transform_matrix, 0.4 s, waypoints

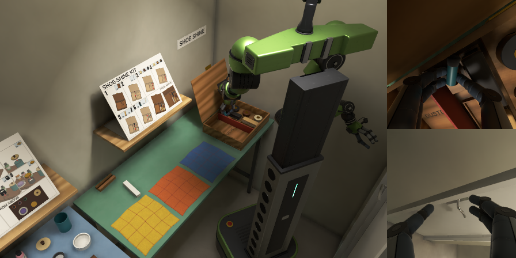R -139 -489 1092, -94 -16 -29, -32 27 91, 66, tips 0 -42 145, 12 41 147, -12 41 146. L 610 -18 890, 2 18 -98, -13 -97 -18, 17, tips 0 18 146, 12 -16 147, -12 -16 147. Base. Camera -888 858 2240, 70 -29 -66, -38 -92 0
right matrix: 0.069 -0.322 -0.944 -0.139 -0.950 0.267 -0.161 -0.489 0.303 0.909 -0.287 1.092; gripper: 0.066; thumb: 0.000 -0.042 0.145; index: 0.012 0.041 0.147; middle: -0.012 0.041 0.146
left matrix: 0.992 -0.129 0.015 0.610 -0.130 -0.975 0.181 -0.018 -0.008 -0.181 -0.983 0.890; gripper: 0.017; thumb: 0.000 0.018 0.146; index: 0.012 -0.016 0.147; middle: -0.012 -0.016 0.147
base: 0.000 0.000 0.000

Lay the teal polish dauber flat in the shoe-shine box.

right matrix: 0.069 -0.322 -0.944 -0.139 -0.950 0.268 -0.161 -0.489 0.304 0.908 -0.287 1.092; thumb: 0.000 -0.043 0.145
left matrix: 0.992 -0.129 0.016 0.610 -0.130 -0.975 0.182 -0.017 -0.008 -0.182 -0.983 0.889; gripper: 0.002; thumb: 0.000 0.012 0.144; index: 0.012 -0.013 0.146; middle: -0.012 -0.012 0.146
